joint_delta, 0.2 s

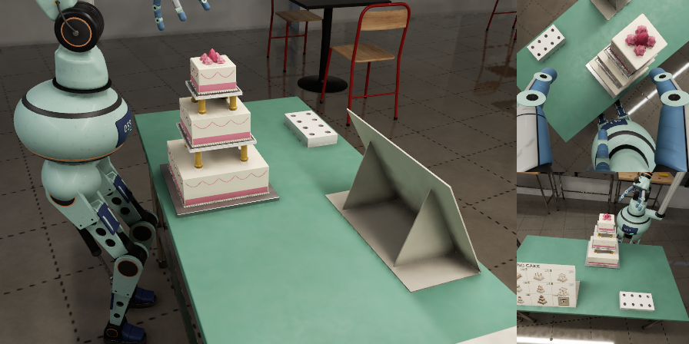R joints -8 -35 138 -17 49 157, 274 -14 459, 40 -15 -91, -72 -66 -21, 142, tips 0 -80 147, 69 40 147, -69 40 147. Torso joints 294. Base. Camera 500 -1435 779, -1 87 -50, 100 2 1

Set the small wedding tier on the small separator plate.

done
